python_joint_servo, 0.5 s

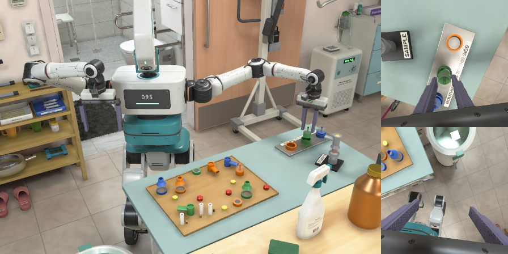R joints 132 44 -94 116 -51 98 -106, 321 -160 226, 0 0 -100, 1 -100 0, 128. L joints 75 126 -75 76 -82 95 -78, 74 740 86, 0 0 -100, -50 -87 0, 36. Torso joints 244. Base. Camera 1713 281 1030, -87 -5 -50, -5 100 -2
right.servo_j([2.312, 0.763, -1.649, 2.032, -0.895, 1.716, -1.851])
right.gripper.move(0.128)
left.servo_j([1.311, 2.199, -1.306, 1.329, -1.437, 1.657, -1.369])
left.gripper.move(0.036)
torso.move(0.244)
base.move(0.000, 0.000, 0.000)

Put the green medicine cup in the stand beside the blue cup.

left.servo_j([1.322, 2.200, -1.340, 1.341, -1.436, 1.630, -1.363])
left.gripper.move(0.031)
